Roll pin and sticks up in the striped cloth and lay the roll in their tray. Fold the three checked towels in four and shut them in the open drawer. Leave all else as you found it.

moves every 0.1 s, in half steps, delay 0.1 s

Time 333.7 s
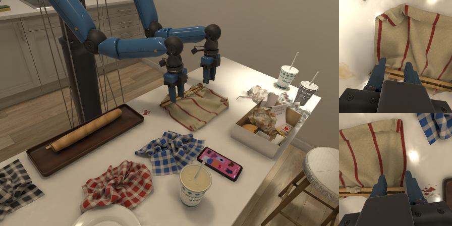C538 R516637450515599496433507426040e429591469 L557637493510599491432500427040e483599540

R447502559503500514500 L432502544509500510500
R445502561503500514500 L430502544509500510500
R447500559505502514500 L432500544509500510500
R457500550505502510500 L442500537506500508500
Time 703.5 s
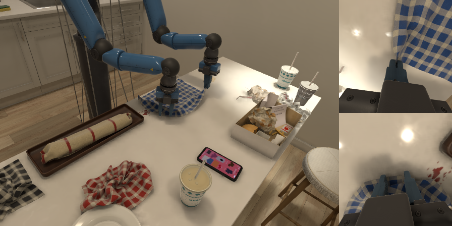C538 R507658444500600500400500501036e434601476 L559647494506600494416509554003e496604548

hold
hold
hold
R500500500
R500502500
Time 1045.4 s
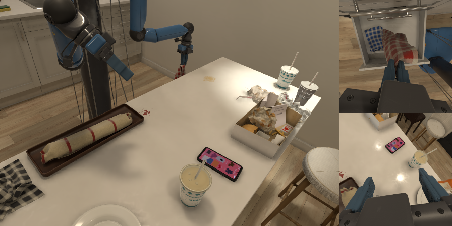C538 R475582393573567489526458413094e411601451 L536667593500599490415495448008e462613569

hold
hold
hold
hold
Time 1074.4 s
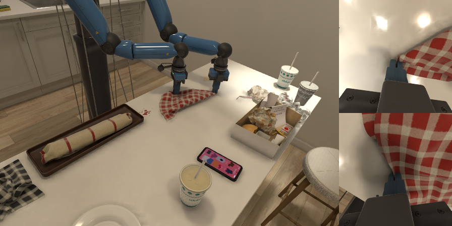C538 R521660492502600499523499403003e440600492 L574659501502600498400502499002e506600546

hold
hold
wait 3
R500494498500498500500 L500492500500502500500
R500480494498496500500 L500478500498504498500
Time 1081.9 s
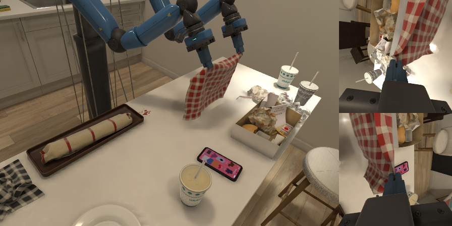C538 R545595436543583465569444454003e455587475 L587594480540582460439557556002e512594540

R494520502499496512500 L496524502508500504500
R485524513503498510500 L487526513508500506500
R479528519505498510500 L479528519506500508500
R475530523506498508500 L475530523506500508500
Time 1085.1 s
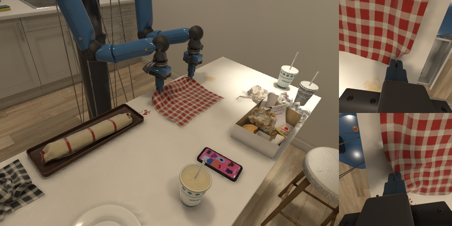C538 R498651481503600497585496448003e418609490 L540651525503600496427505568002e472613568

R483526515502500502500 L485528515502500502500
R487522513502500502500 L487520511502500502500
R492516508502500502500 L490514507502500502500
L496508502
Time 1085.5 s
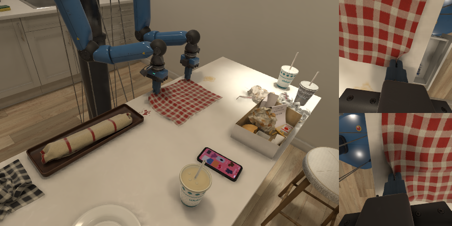C538 R494656484501600499585498448003e415610491 L537657528502600497427503568002e469613570

hold
hold
hold
hold
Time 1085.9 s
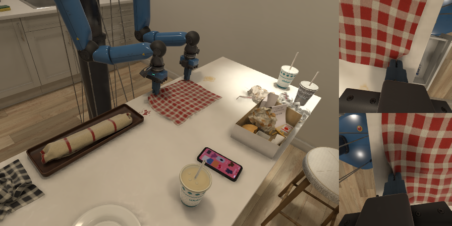C538 R494657484501600499585499448003e415610491 L537657528501600498427502568002e469613570

R498500500500500500523 L500498500500500500524
hold
hold
hold
hold
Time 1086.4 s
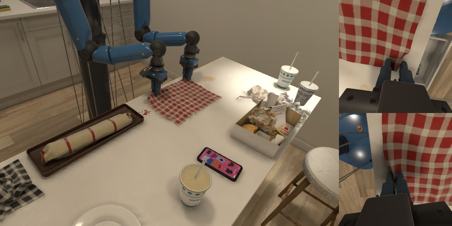C538 R494657484501600499585499448017e415610491 L537657528501600498427502568026e469613570

hold
hold
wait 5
R500482500 L498484502
R502462500500500500508 L498464502500500500508
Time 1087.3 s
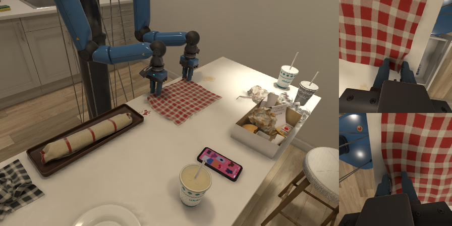C538 R494655484501600499585499448026e415610491 L536656528501600498427502568026e469613570

R502450500 L502450500
R502446496498502498500 L504446498500500498500
R509452481498504496500 L513452487498500498500
R516460463498508496500 L525458475496500496500
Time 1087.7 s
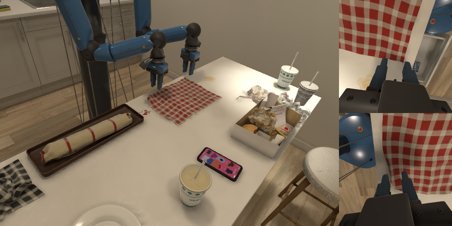C538 R495644482503600498584497447034e418610490 L538645527503600497427504568034e472613568

R525466443496508496500 L540464460496500494500
R532472428496508496500 L549470451496500496500
R534480424496508494500 L553476447496500496500
R532486424496508494500 L553484447496500494500
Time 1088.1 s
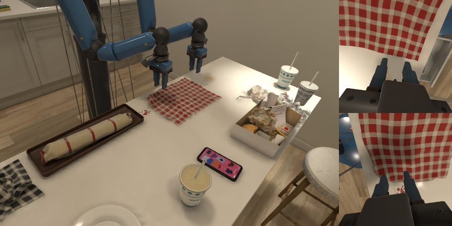C538 R502638468506600495581492441034e425607486 L548638517506600494427509568034e483611561

R528492430496508498500 L547492451
R526496434498508498500 L544496456
R525498437500508500500 L544496458
R525500437500508500500 L544498456
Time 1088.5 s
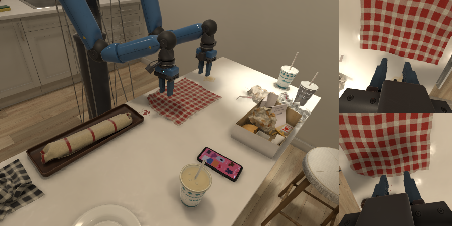C538 R508637453507600494577491437034e432604480 L558637507507599493427510568034e493607553

R526500434500508500500 L544500454500500502500
R525500437502508500500 L542498456
R519498447502506500500 L534498462
R512498463500504500500 L523498475
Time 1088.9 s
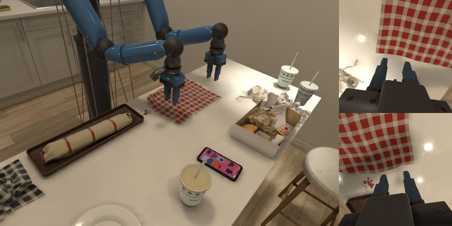C538 R513638439506600495573492432034e438599473 L567637497506600493427509568034e502602546

R505498482 L511498487
hold
hold
R500498502 L498498502
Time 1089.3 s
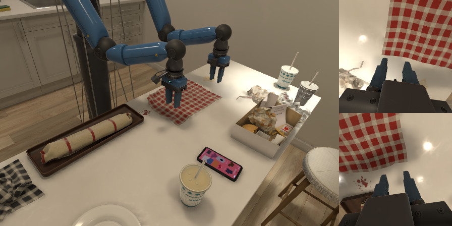C538 R514637437506600494573492432034e439598472 L569637495507600493427510568034e503601545

hold
hold
R510512493 L508512494502500502500
R519524489502500502500 L517524485
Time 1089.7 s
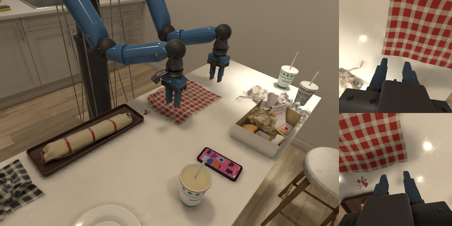C538 R515638436506600494573492432034e440597472 L569638495506600494427509568034e504601544

R529536484504500504500 L527536477502500504500
R535544480504500504500 L533544472504500504500
R531546482504500504500 L529546476504500504500
R521542489504500504500 L519542483504500504500
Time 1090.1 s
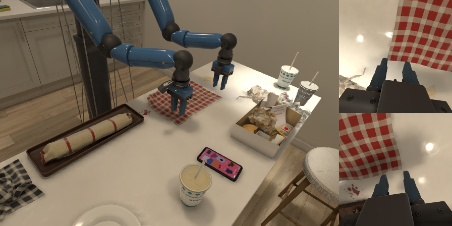C538 R522648433503600498573497432034e447591468 L576647490503600497427504568034e510595539

R510536495502500504500 L510536491
R502532500502500502500 L500532498502500502500
R498530502 L498530500
R498526502 L498528500
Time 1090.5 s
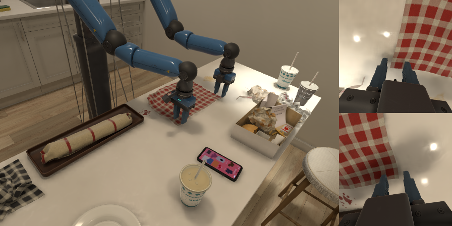C538 R523655432500600500573499431034e451588466 L577655488501600499427501568034e513593537

R500520502500500500500 L500522500500500500500
R500514500502500502500 L500514500
hold
hold
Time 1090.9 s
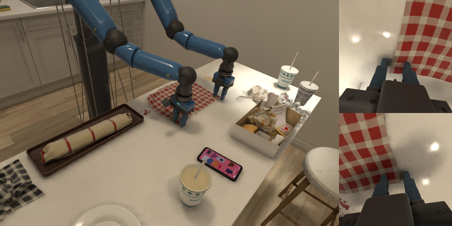C538 R523659432500600501573501431034e452586465 L577659488500600499427501568034e513593537

hold
hold
hold
R500500500
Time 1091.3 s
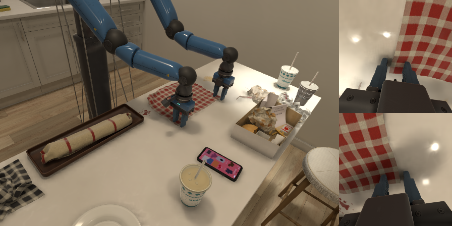C538 R523659432500600501573501431034e452587465 L577659488501600499427501568034e513593537

R500504500 L500502500
R500506500 L500504500
R500506500
R500506500 L500500500
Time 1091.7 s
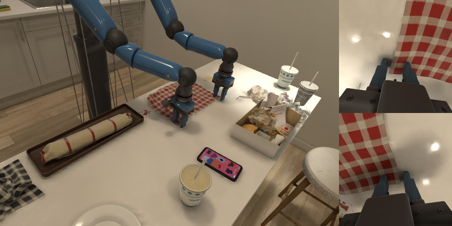C538 R523660432500600501573501431034e452586465 L577659488501600499427501568034e513593537

L500502500
R498506500500500500495 L500504500500500502495
L500506500
R500508500 L500508500
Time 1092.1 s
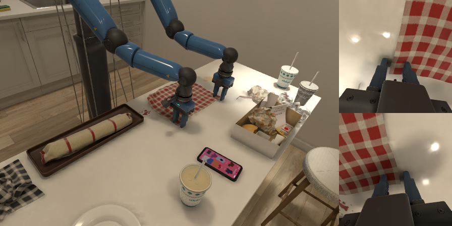C538 R523660432500600501573501431034e452586465 L577659488500600499427501568034e513592537

R500508500500500500505
hold
R500508500 L502506498
R500508500500500500495 L502506498500500500495
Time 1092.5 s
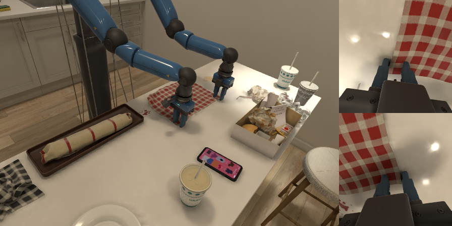C538 R523660432500600501573501431029e452586465 L576659489500600499427500568029e513592537

hold
R500508500500500500497 L500506500500500500497
hold
R500508500500500500495 L502508498500500500495
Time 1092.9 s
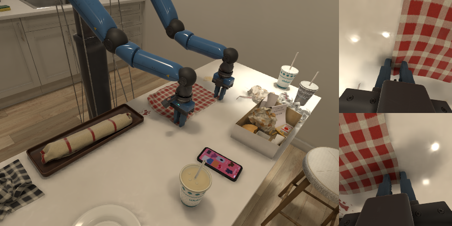C538 R523660432500600501573501431022e452586465 L576659489500600499427500568021e513592536

hold
R500508500500500500495 L500508500500500500495
L500506500
R500508500500500500497
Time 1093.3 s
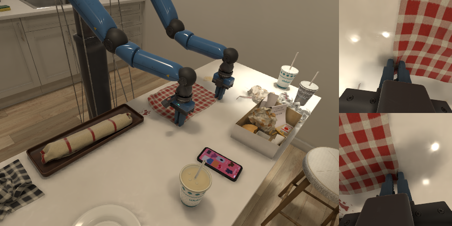C538 R523660432500600501573501431012e452586465 L577659488500600500427500568012e514592536

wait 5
R500510500500500500505
hold
R498508500
hold
R500508500500500500505
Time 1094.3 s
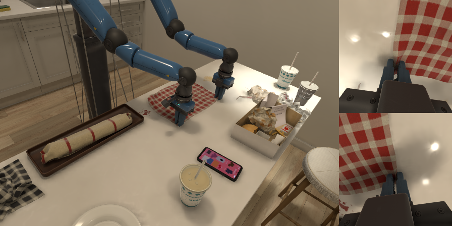C538 R523660432500600500573500431014e452586465 L577659488500600500427500568012e513592536

R498508500500500500496 L500506500498500500497
L500506500498500500509
L502506500500500500490
hold
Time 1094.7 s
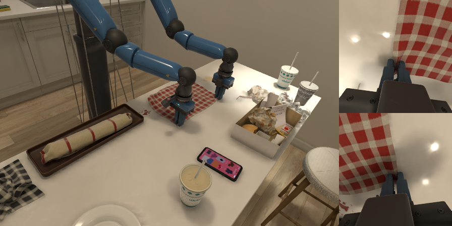C538 R523660432500600500573500431010e452586465 L577659489500600499427501568012e513592537

L500508498500500500503
R500508500500500500497 L500508498500500500497
L500508500
R500508500500500500497 L500508500500500500497
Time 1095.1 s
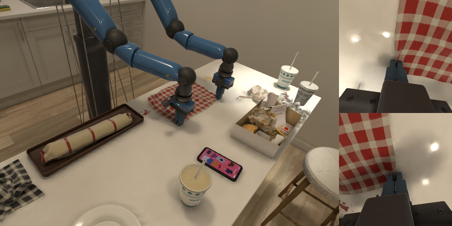C538 R523660432500600500573500431007e452586465 L577659488500600499427501568005e513592536

L500508500500500500497
L500508500500500500497
hold
hold
L500508500500500502505
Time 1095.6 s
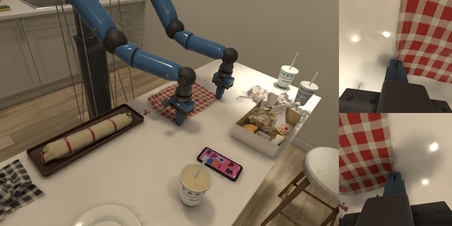C538 R523660432501600500573499431002e452586465 L577659488501600499427501568003e513592537

hold
hold
L500506500
hold
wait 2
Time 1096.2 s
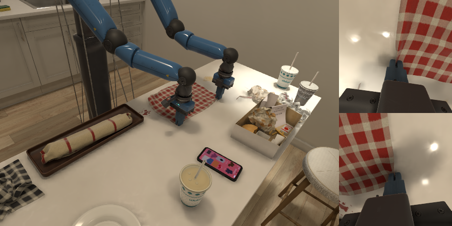C538 R523660432501600500573500431002e452587465 L577659488500600499427500568003e513592536

hold
R498502500 L500498500498500498500
R498492500500500500500 L500490500
R500476500498500498500 L500476500498500498500
R500462500496500496500 L498462502498500496500
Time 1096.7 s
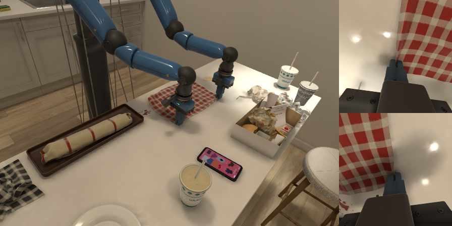C538 R523657432501600499573499431002e450588466 L577657488501600498427502568003e512593538

R498456502496500496500 L496454504496500496500
R496452502496500494500 L494452502496500496500
R496448502494500492500 L496450502494500492500
R498446502489500491500 L496446504489500489500
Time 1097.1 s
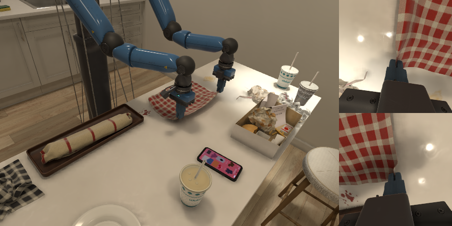C538 R522646432506600495572493431002e447592468 L576646489506600494427508568003e509596540

R496440504487500489500 L494440506487500487500
R494436506487500487500 L494436506487500487500
R494434506487500487500 L494434506487500489500
R494432506487500487500 L496432504487500487500
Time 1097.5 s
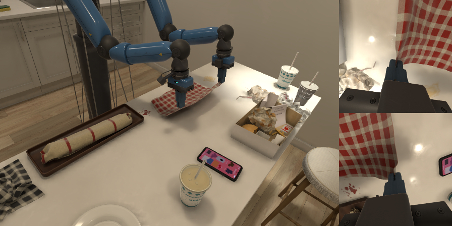C538 R522635433514598487571481433002e443596471 L575634490515598485429521567003e505600543

R498432502487500487500 L498434502487500487500
R500434498487500487500 L500434500487500487500
R504434496487500487500 L502434498487500489500
R504434498487500489500 L504432498489500489500
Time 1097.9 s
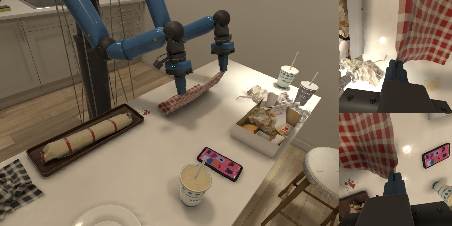C538 R521618433526594476568465436002e440598474 L575617490525593475432536564003e503601546

R502436498487500489500 L504434498489500487500
R502438498487500487500 L502438498487500487500
R504444498489500487500 L502444498487500487500
R504446496489500489500 L502446498489500489500
